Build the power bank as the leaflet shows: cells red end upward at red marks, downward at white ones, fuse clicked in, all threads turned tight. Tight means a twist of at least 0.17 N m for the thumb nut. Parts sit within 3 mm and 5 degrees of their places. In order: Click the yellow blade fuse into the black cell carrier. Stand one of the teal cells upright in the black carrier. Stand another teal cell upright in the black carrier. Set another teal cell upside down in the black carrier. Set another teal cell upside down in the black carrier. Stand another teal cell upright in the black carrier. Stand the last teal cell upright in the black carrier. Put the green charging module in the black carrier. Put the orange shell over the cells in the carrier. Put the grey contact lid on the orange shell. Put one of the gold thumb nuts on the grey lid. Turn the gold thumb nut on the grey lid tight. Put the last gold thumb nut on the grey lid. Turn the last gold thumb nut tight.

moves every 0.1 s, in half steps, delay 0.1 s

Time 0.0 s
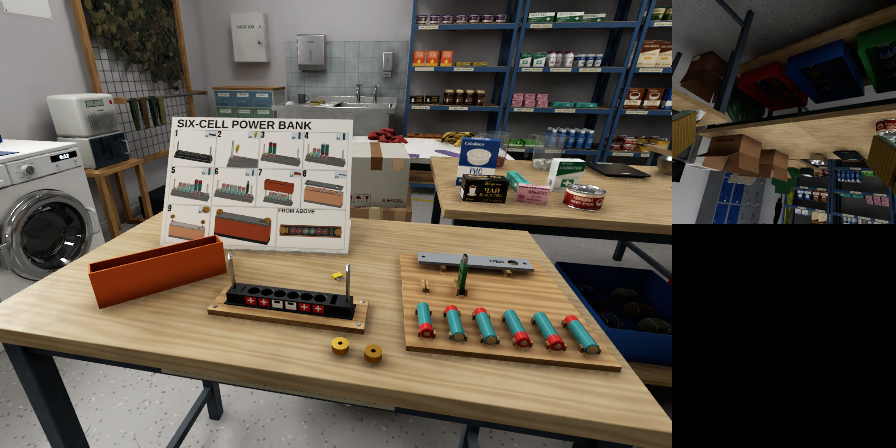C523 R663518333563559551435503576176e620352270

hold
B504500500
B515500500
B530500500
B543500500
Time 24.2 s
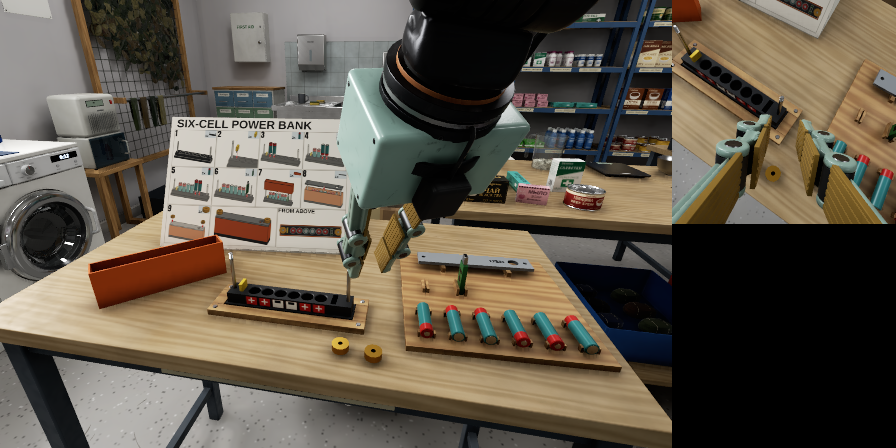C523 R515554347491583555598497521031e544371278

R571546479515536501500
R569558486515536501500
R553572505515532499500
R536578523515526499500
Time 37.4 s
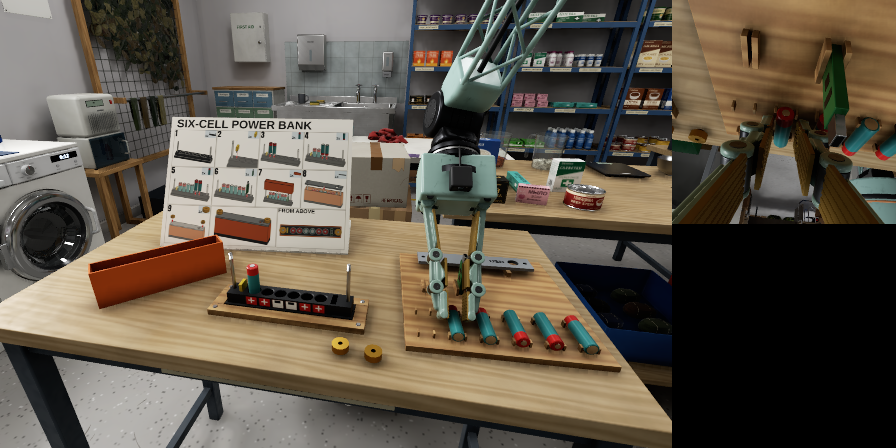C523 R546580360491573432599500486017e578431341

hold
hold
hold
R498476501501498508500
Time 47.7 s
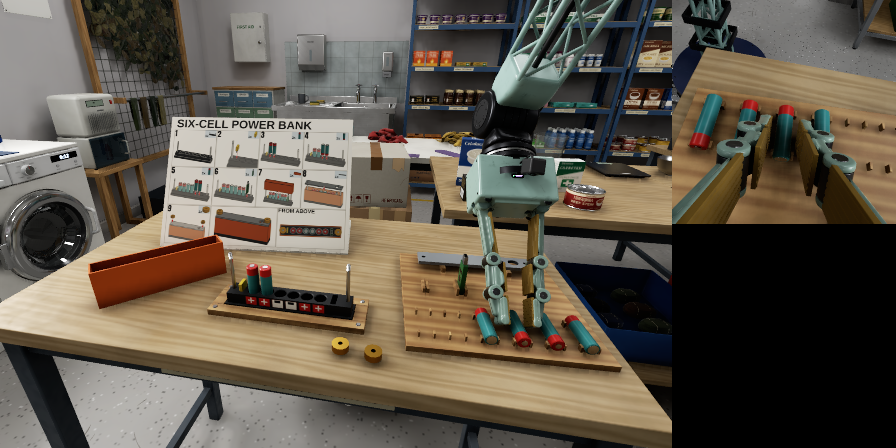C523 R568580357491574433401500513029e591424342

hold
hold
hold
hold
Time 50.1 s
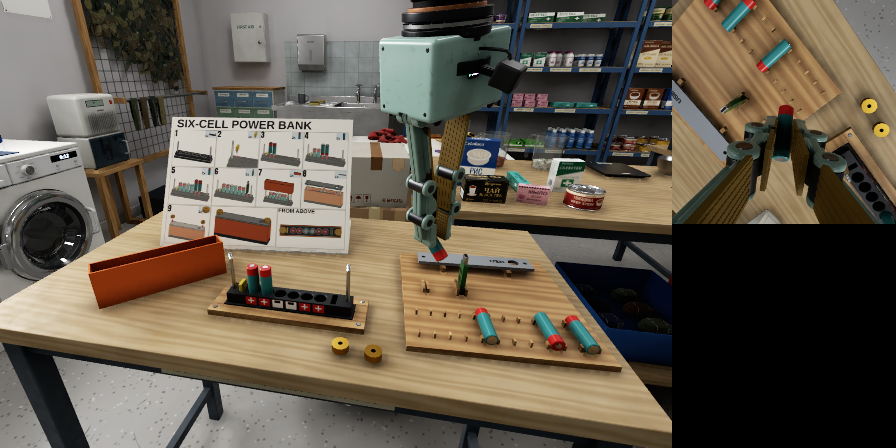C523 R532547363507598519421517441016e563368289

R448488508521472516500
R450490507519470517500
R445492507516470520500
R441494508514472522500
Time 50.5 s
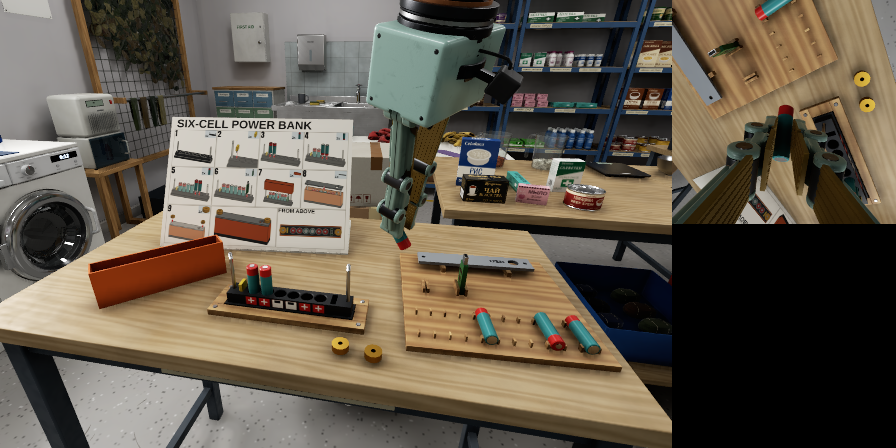C523 R520545365490594532434518427016e563365285

R441498506513472523500
R441502506511470524500
R439506509509470526500
R436512510508472527500
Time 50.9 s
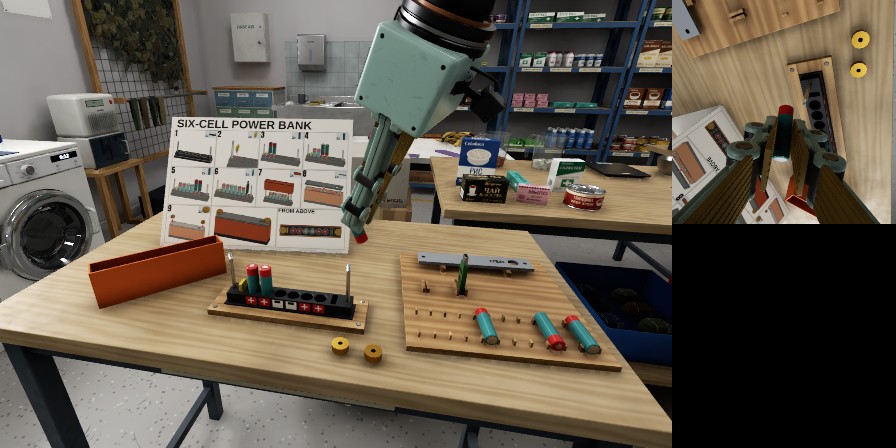C523 R508545366471589536447516417016e564366287

R433520509506472528500
R429528510504470528500
R436540510500470530500
R444558509496472531500
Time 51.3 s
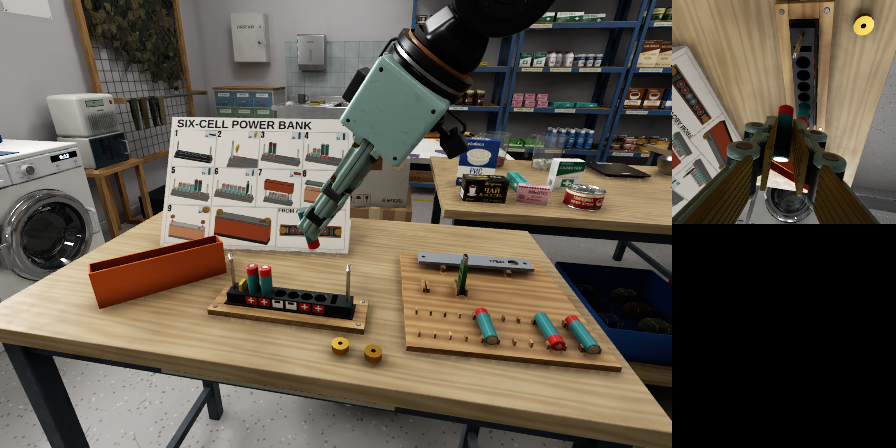C523 R492549368448580530464511408016e563374296

R453574510494474532500
R471580508494478525500
R491574505494486519500
R501546504496494512500
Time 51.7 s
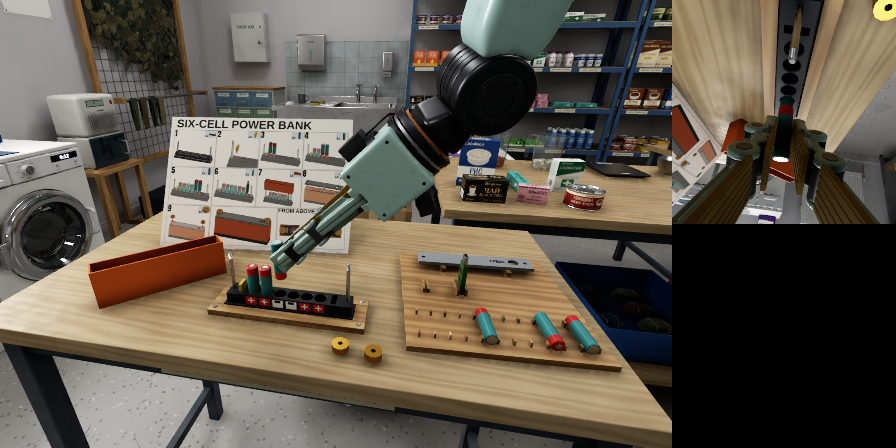C523 R483566369429569514481500402016e562398318

hold
R503502503
hold
hold
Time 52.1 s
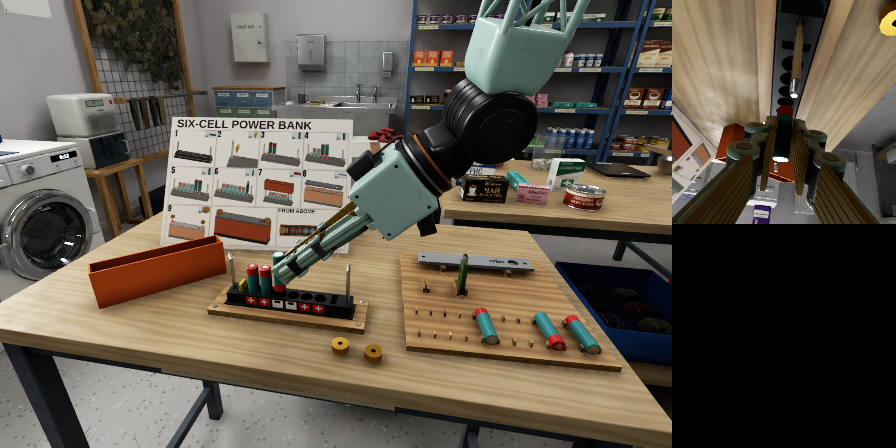C523 R484568369427567514481499402016e563401320

hold
R501502502
R501502502
hold
hold
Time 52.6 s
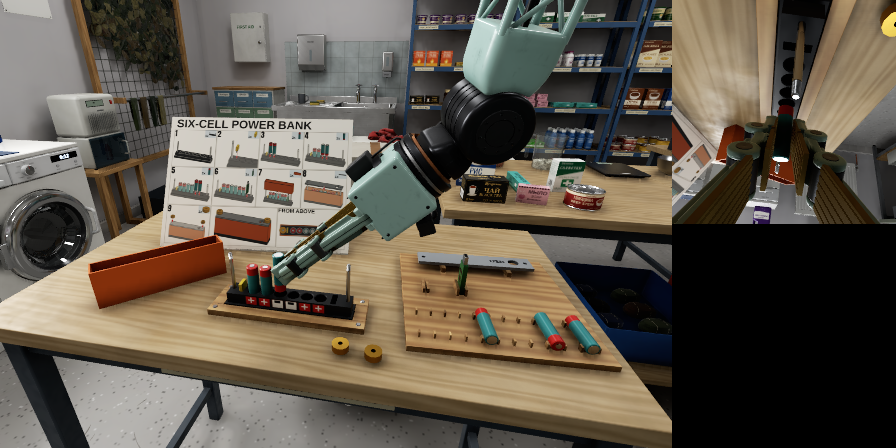C523 R484569369427567514481500402016e563401320

R501514502
R501528502
R498532501
R500524500503500501500
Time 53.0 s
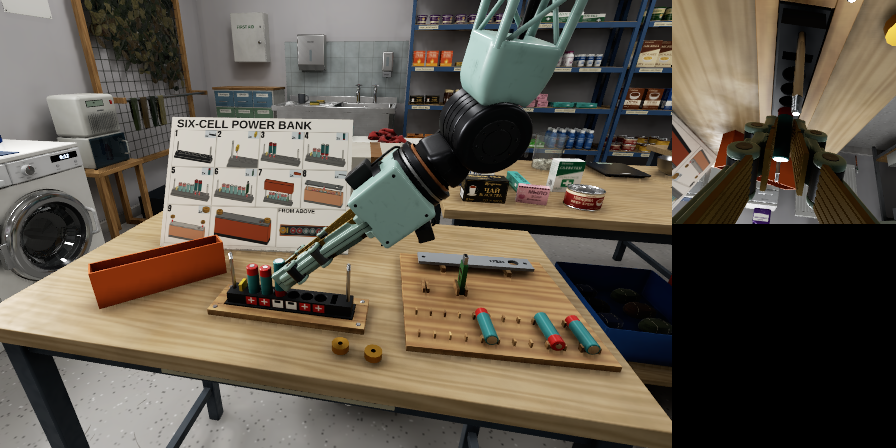C523 R483573370427568513481499402016e562404321

R500512500
R500504500500500500500
hold
hold
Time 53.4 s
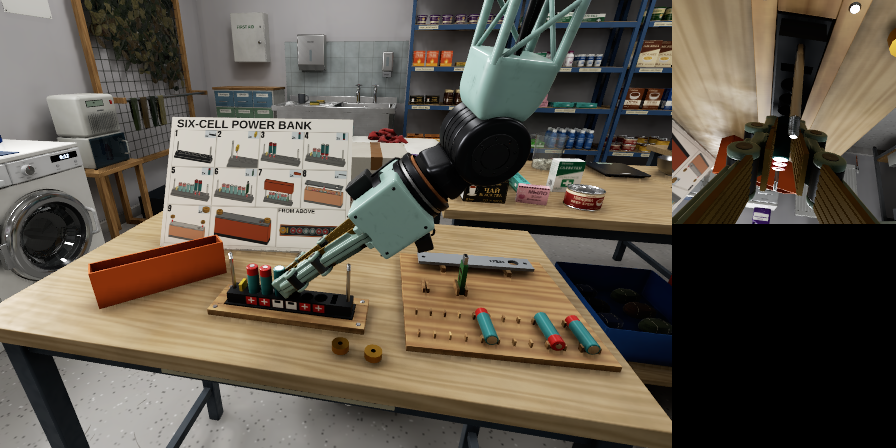C523 R483575370427567513482500402016e562407323

R502502499500500500512
hold
hold
hold
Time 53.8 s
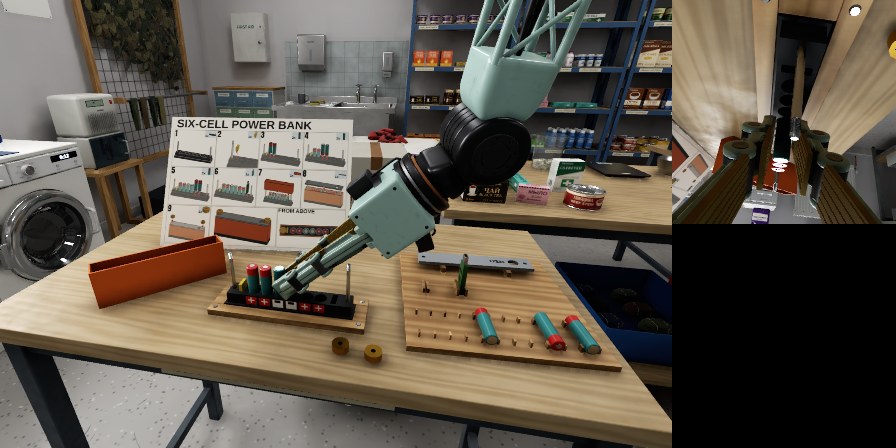C523 R484575369427567513482500402028e562407323

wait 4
R497498499
hold
R500500500
hold
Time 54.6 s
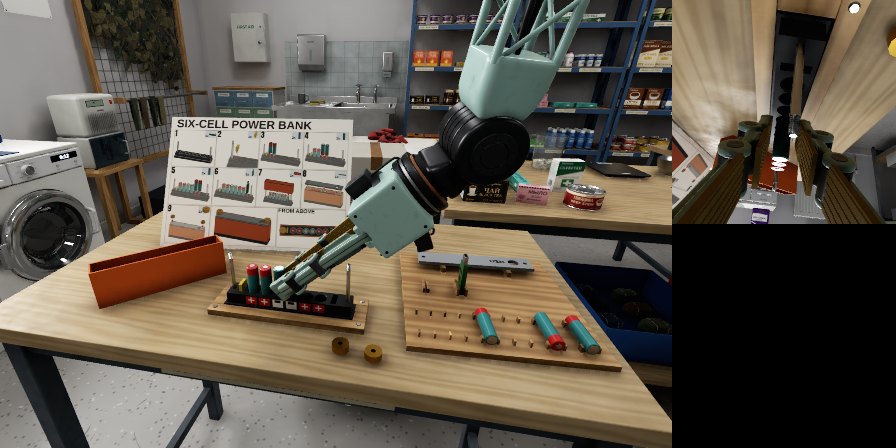C523 R483575369427567513482500402028e562406323

hold
R524470496
R547442490499502498500
R557430486493510492500
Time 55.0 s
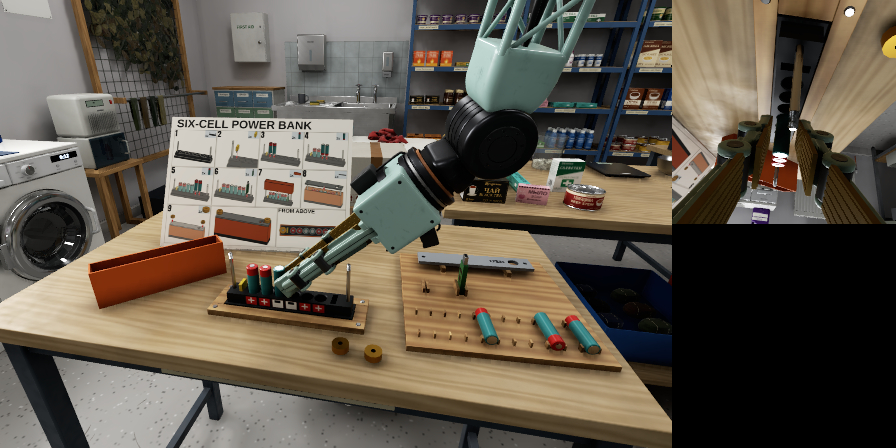C523 R489569368427567514481500402028e566400321

R550440484483518483500
R547446483479522478500
R548448481481524477500
R548458479483526476500
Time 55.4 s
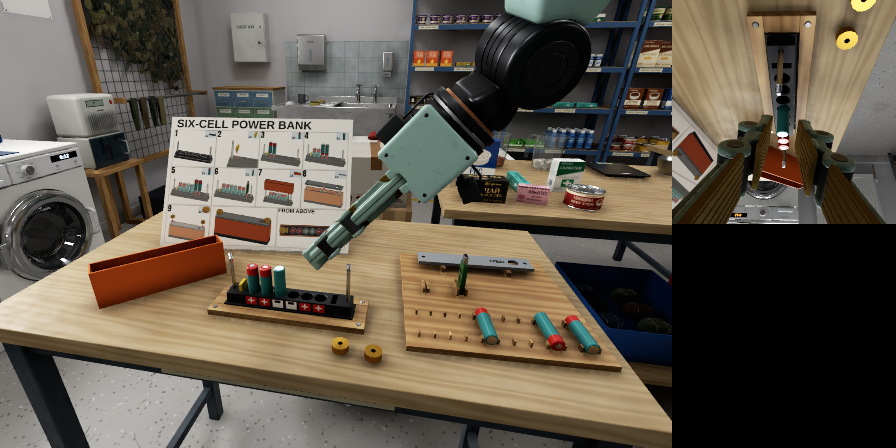C523 R498557365437576516467492406028e570386312

R545466478484528474500
R545470478489528474500
R545476478491530476500
R543480478496530478500
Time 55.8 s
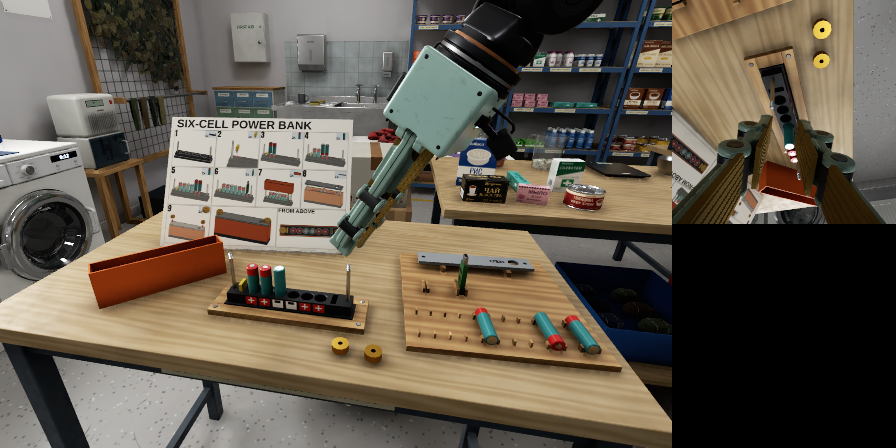C523 R509550360454587519446490416028e571372299

R539486480498528477500
R537490478500526481500
R532494482501524485500
R533498480501524485500
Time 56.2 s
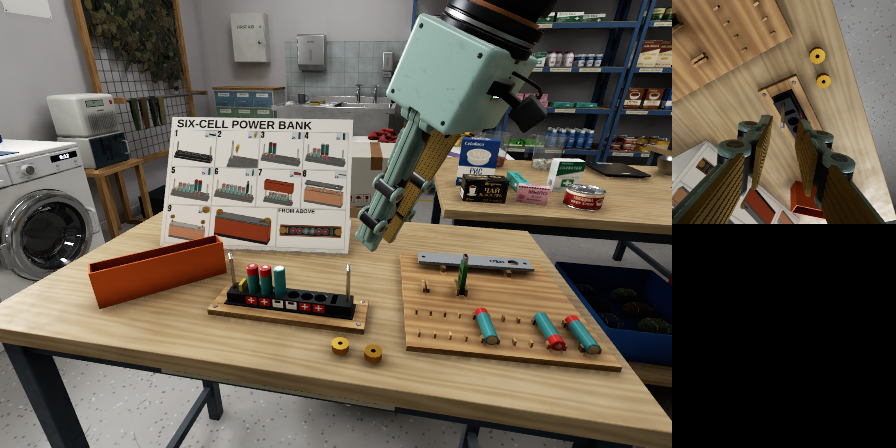C523 R518546356472592526428497431029e569363287

R534500477505526483500
R542500474509530484500
R545506471510532486500
R542510474513530489500
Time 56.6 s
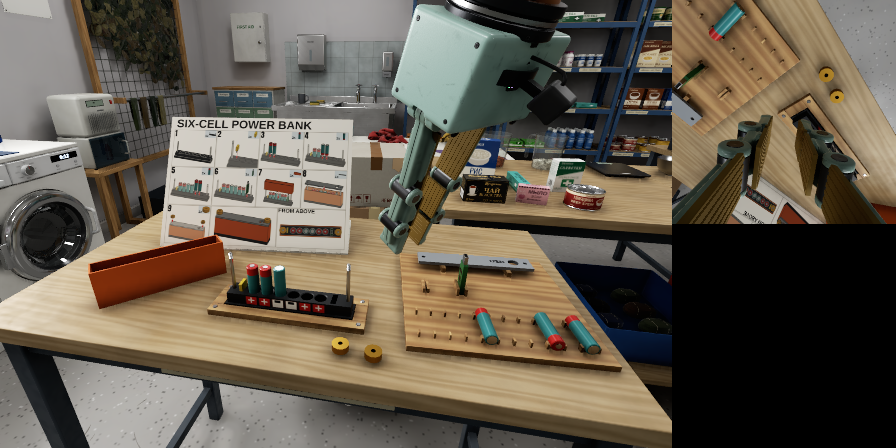C523 R526545351487593535415508448028e566360279

R540510475513528489500
R544512476516528490500
R548516474517530494500
R550522474520530497500
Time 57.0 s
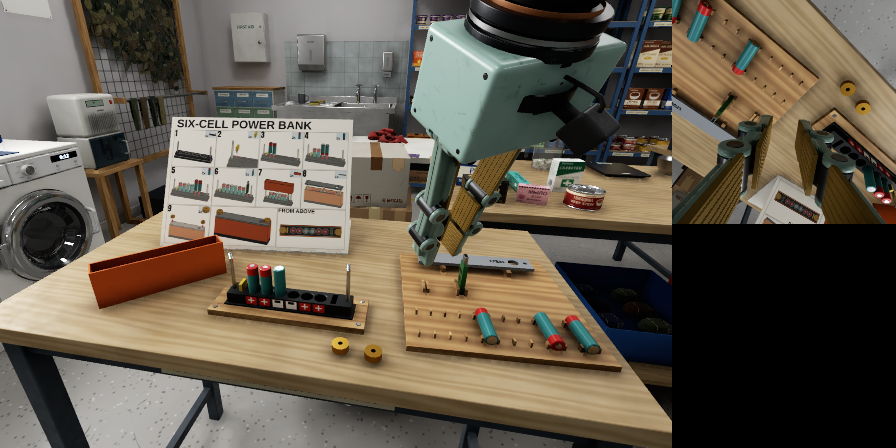C523 R536547345500589546406516469029e560361276

R554526474521530499500
R554538479522530501500
R555548480521528505500
R551562488520528510500
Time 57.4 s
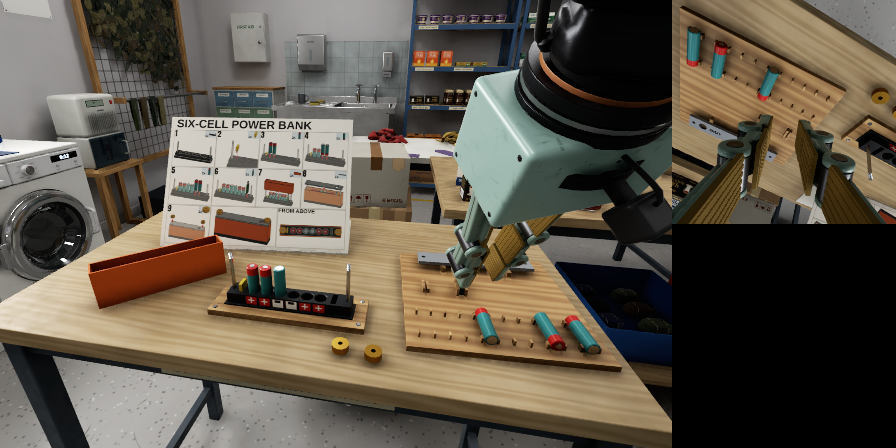C523 R547555340508581558402516492028e550369281

R544572499518528515500
R531576515517524517500
R520574527514520516500
R510552522508512512500
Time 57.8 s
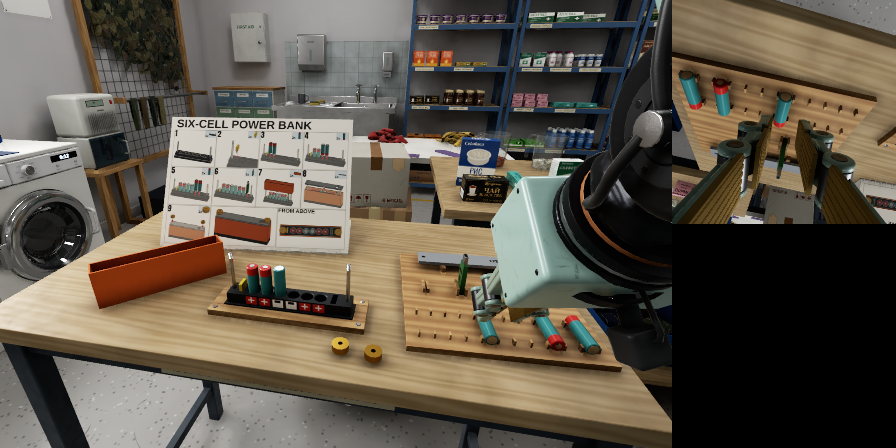C523 R554569342509575566401504510028e541385292

R503520509
hold
hold
hold
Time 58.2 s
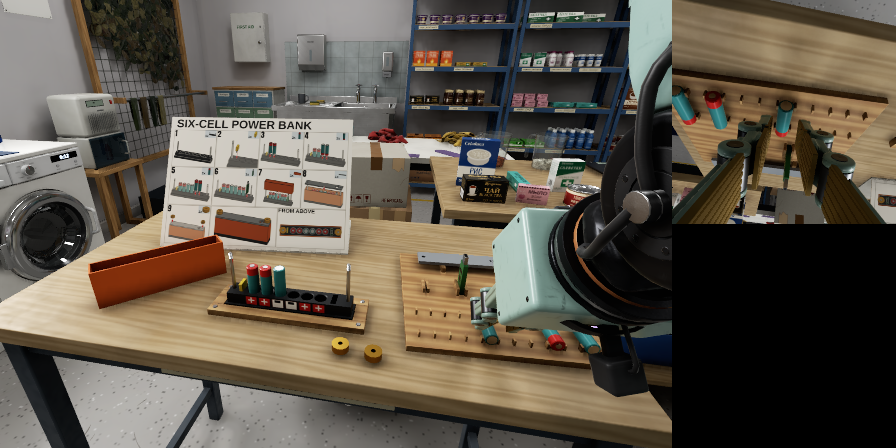C523 R555573344509573567401500513028e538394299

hold
R502516516
R504532530
R506534530
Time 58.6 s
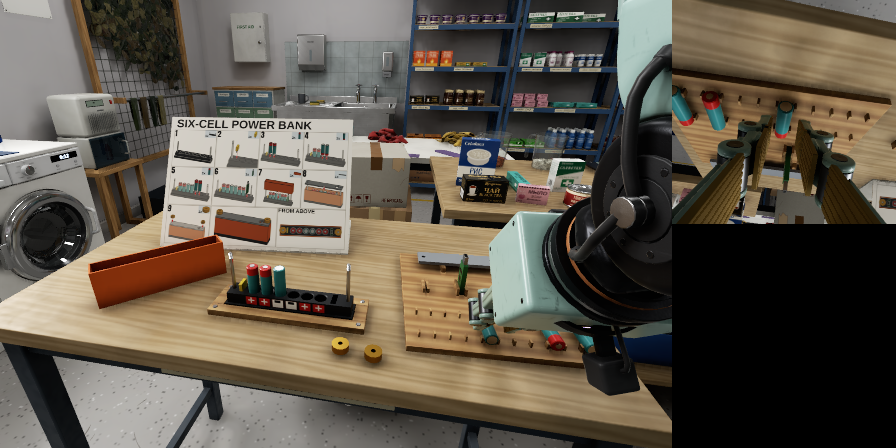C523 R556577348509574567401500514028e539398302

R505520520
R501510510
hold
hold
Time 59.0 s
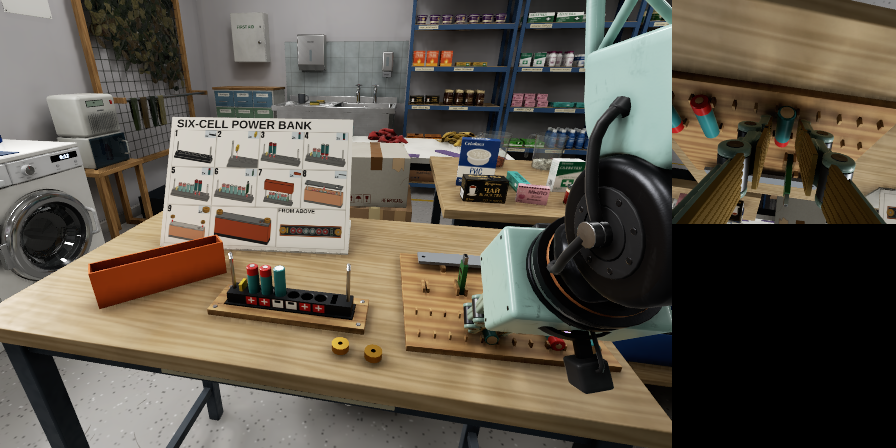C523 R556580350509573567401500513028e540401305

hold
R500500500500500500471
hold
hold
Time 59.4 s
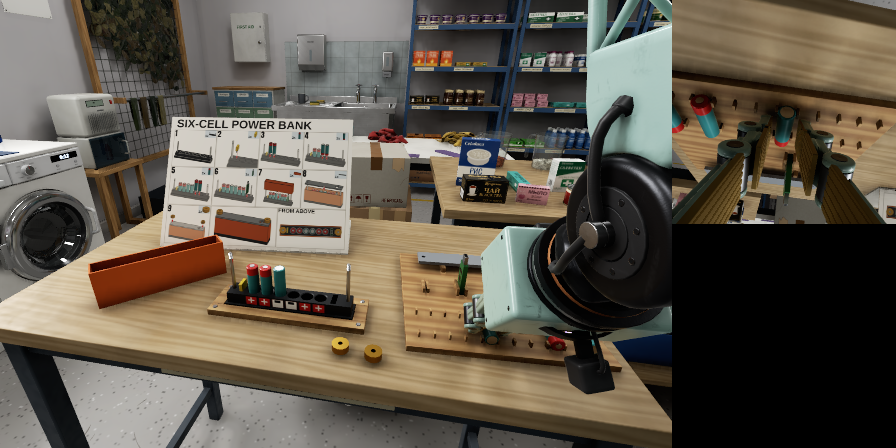C523 R556580350509573567401500513025e540401305

hold
hold
hold
hold
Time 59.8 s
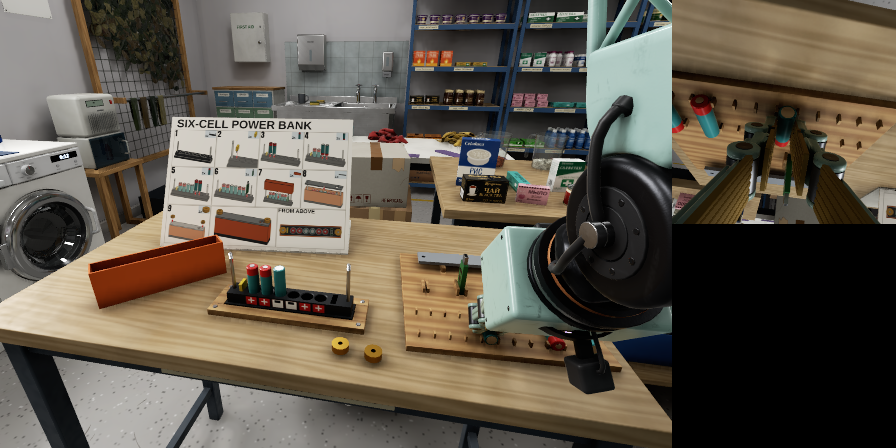C523 R556580350509573567401500513016e540401305

hold
R498468501499506504500
R492436503497514510500
R480420503492522513500
R465426508492526518500
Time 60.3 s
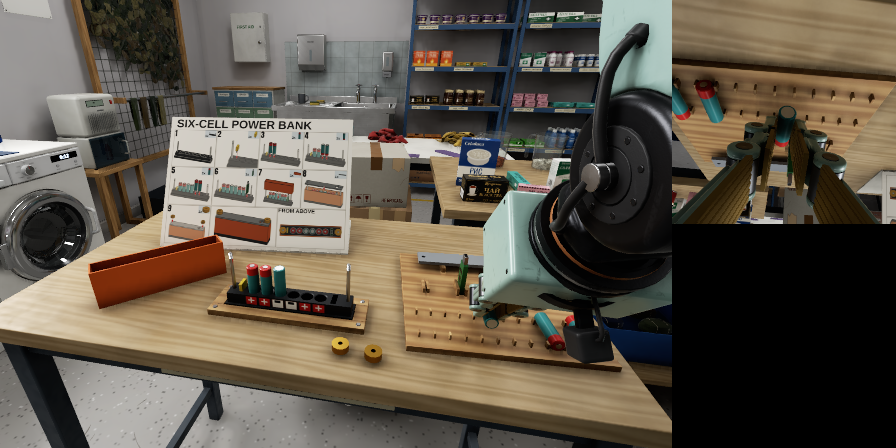C523 R555571350510575566402495520016e542393301

R457436511491528522500
R453444512492526524500
R452456515490524527500
R452462515489522527500
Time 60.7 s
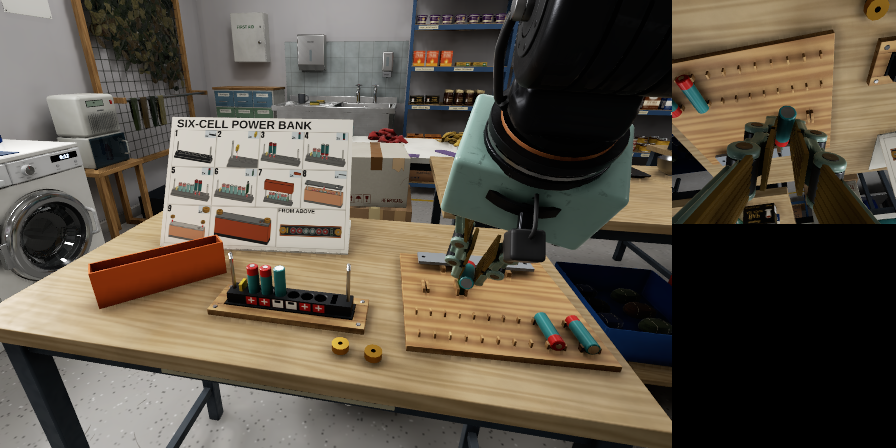C523 R545557353510580558411482541016e550375287

R456468514489520527500
R458474513487520528500
R458478513487520528500
R458480513485520529500
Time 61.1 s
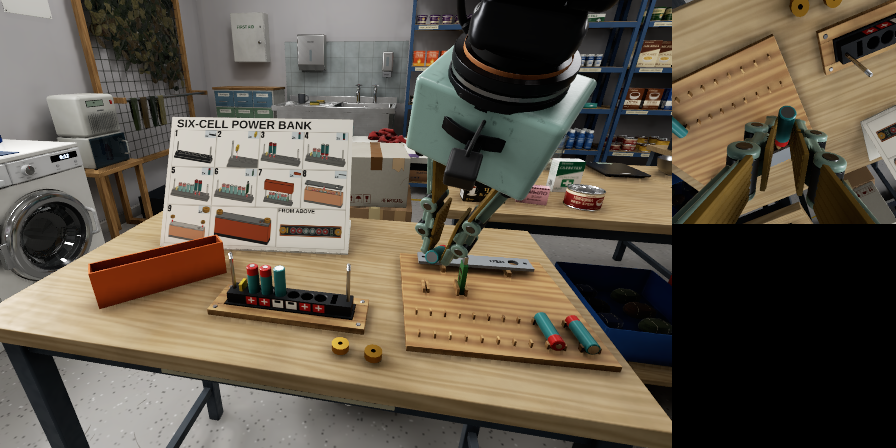C523 R536551356503587550424469558016e556367282

R458482513485520529500
R460484512485520529500
R460486512485518529500
R460488512485518529500
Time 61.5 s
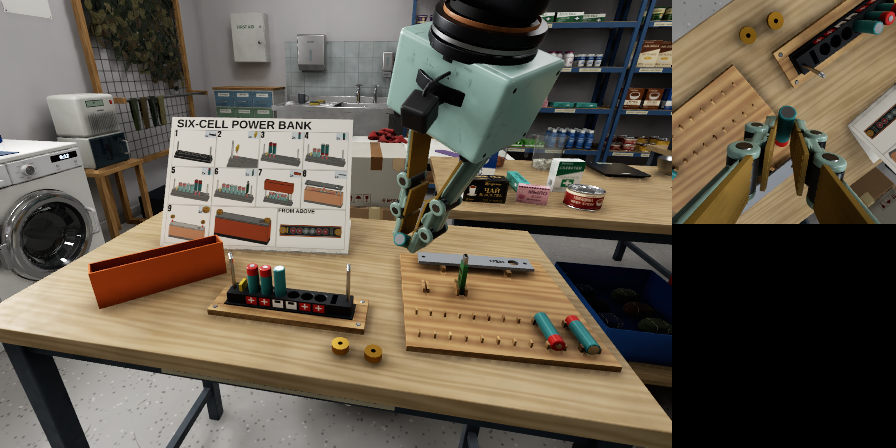C523 R526548358492591540442463573016e562364282

R460488514483518529500
R459490515484516531500
R459492515483516529500
R453490517483516529500
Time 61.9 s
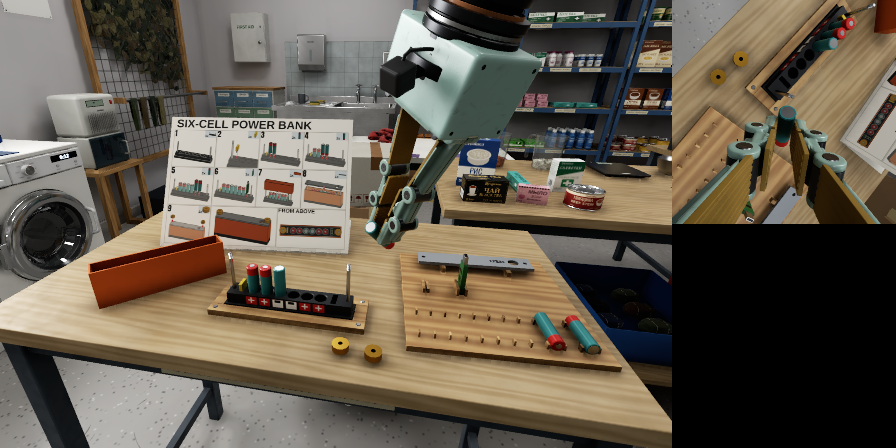C523 R516545361475592531464462585016e567364286

R456500514481514530500
R455500516482516532500
R454502519484516533500
R453510512484514531500
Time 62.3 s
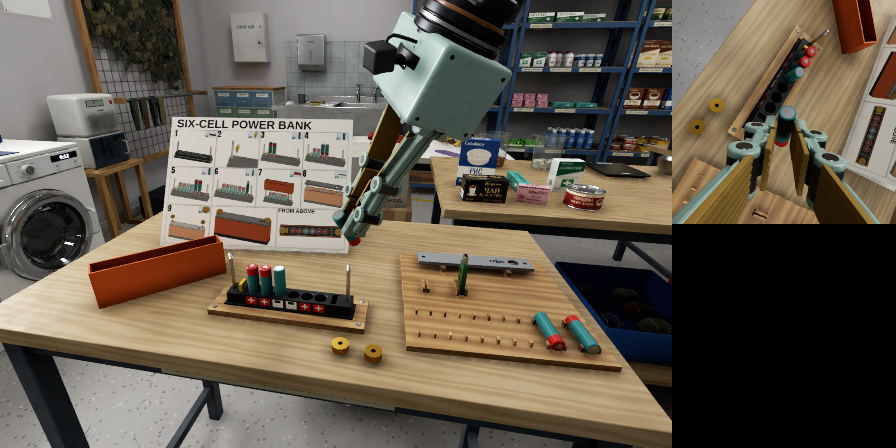C523 R505545364459588523484468593016e569369293

R454518514481514530500
R454528514481514530500
R458538513481516530500
R462548512481516530500
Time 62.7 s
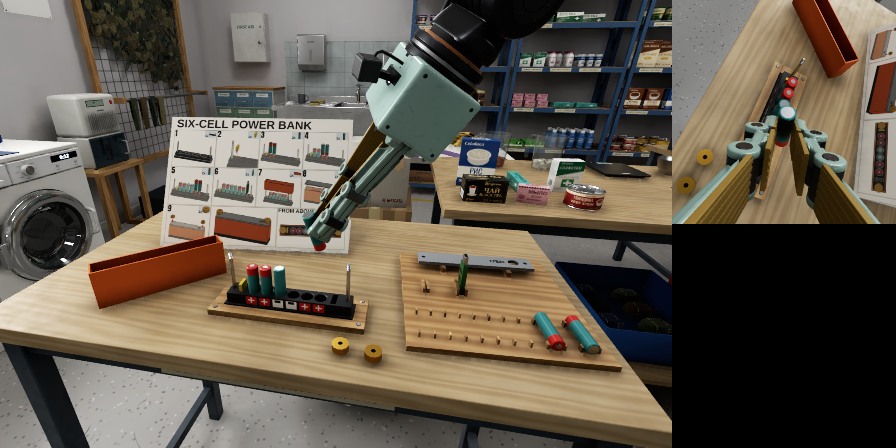C523 R495550367443580517500480598016e568378303

R471558508481516530500
R479566506480518528500
R490570501483516523500
R497566499486512515500
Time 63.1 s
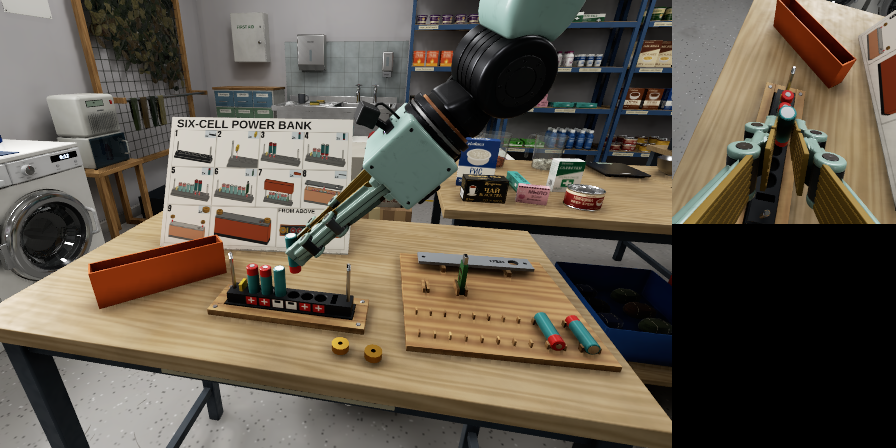C523 R489563369430570514515496599016e567394317

R501544497491508510500
hold
hold
hold
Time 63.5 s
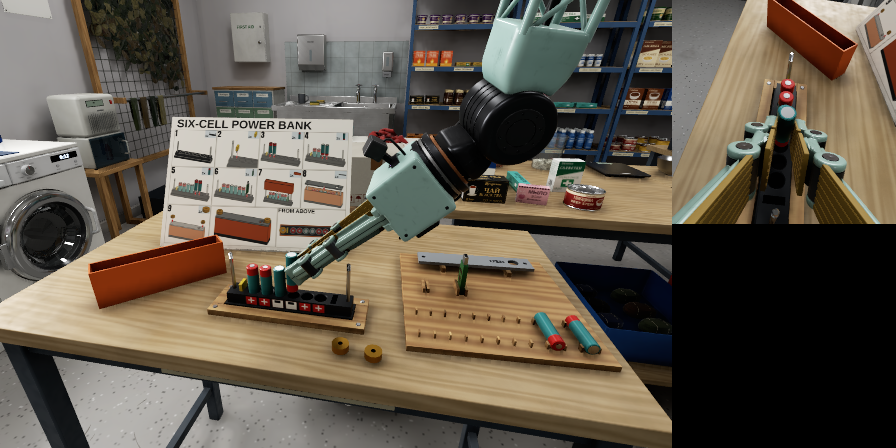C523 R489568369427567514519500598016e566400321

hold
hold
R500516500502498499500
R500532500
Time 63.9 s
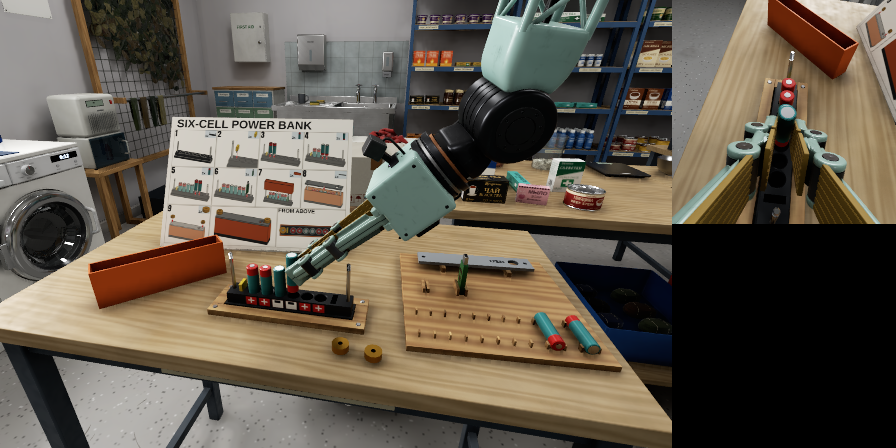C523 R489570368428568514518500598016e566401321

R500534500502500499500
R501524497
R501512497
R500504500
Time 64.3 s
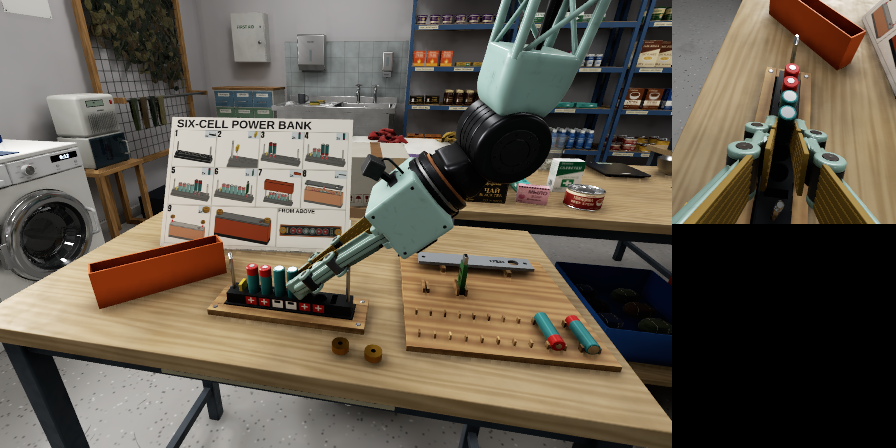C523 R489575368428568514518499598016e565405323

hold
hold
R500502500500500500512
hold
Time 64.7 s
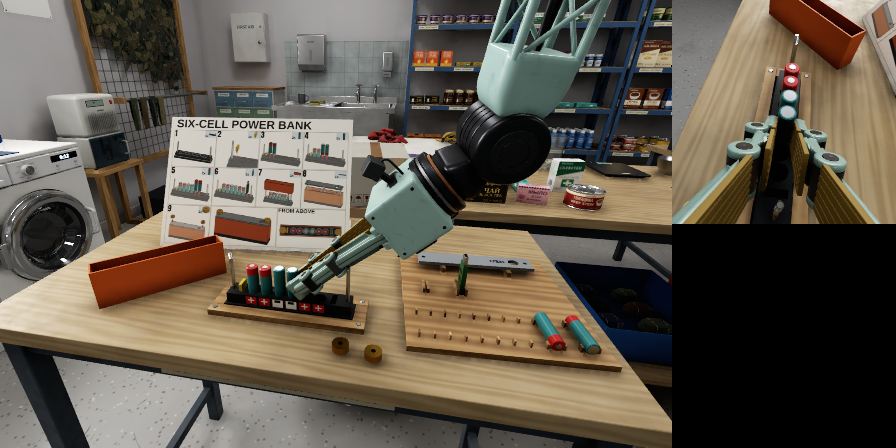C523 R489575368428568514518499598016e565405324

hold
hold
hold
hold
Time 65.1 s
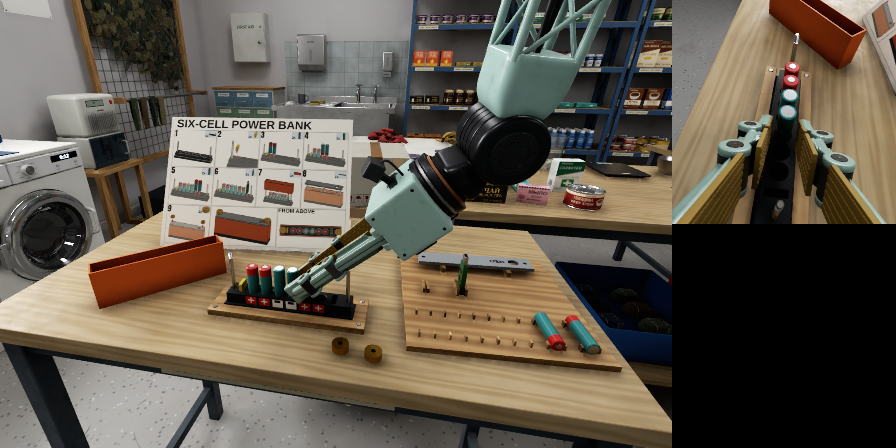C523 R489575368428568514518499598028e565405324

hold
hold
hold
R524472496
R547442490500502500500
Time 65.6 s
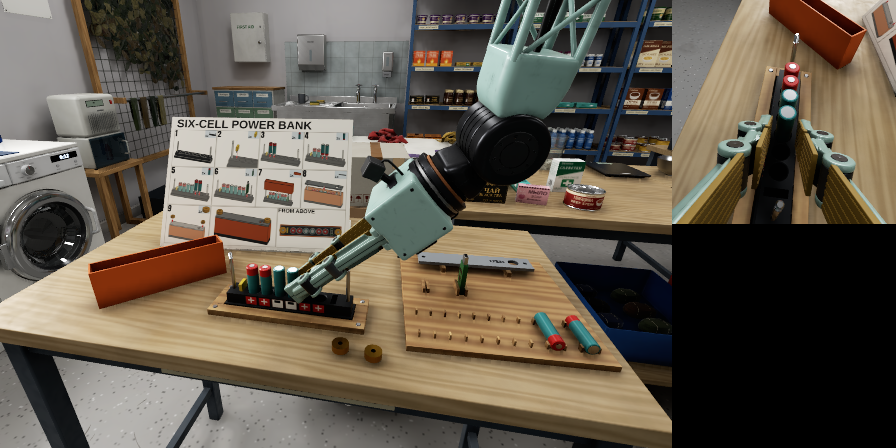C523 R489575368428568514518499598028e565405324

R561422487497508499500
R560426485496514499500
R564430482494522500500
R567436480493530498500
